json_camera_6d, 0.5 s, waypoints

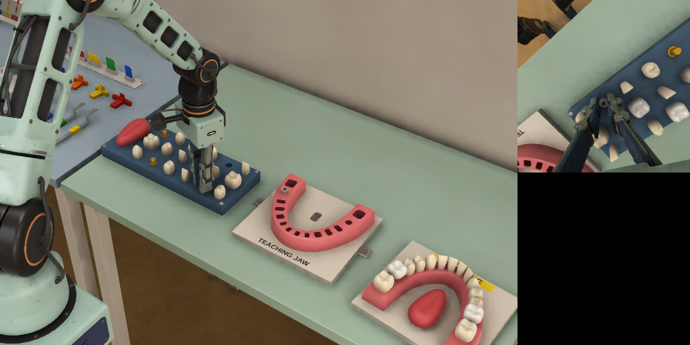R -118 15 1471, -1 77 64, -54 -55 64, 14. Base. Camera 1002, 1 -77 -64
{"arm": {"position": [-0.118, 0.015, 1.471], "rotation": [-0.843, 0.339, -0.419, -0.538, -0.547, 0.641], "gripper": 0.014}, "base": [0.000, 0.000, 0.000]}

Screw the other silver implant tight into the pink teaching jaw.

{"arm": {"position": [-0.118, 0.005, 1.463], "rotation": [-0.842, 0.339, -0.419, -0.539, -0.547, 0.641], "gripper": 0.000}, "base": [0.000, 0.000, 0.000]}
